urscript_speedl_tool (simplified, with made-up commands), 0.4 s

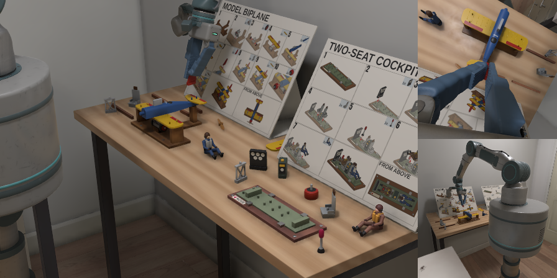R -73 584 1822, -25 94 -21, -64 0 77, 2. Base. Camera 726, -2 39 92, 100 4 0

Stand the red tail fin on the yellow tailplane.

speedl(in_tool([-0.026, -0.013, 0.056, -0.09, -0.01, 0.25]), a=5)
rq_move(255)
set_base([0.000, 0.000, 0.000])
